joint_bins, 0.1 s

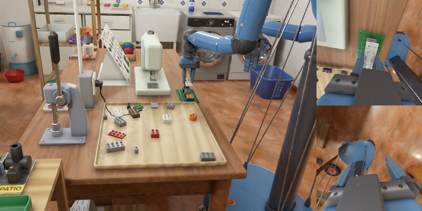R joints 2 -29 121 0 -91 -2, 253 -222 882, 0 0 -100, 0 -100 0, 94. L joints -16 2 87 0 -89 -28, 434 114 843, 0 0 -100, -69 -72 0, 31. Torso joints 805. Base. Camera -331 1268 1353, 58 -69 -43, -76 -65 4

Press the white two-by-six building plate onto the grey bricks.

128 128 128 128 128 128 255 128 128 124 128 132 126 52 128 128 128 128
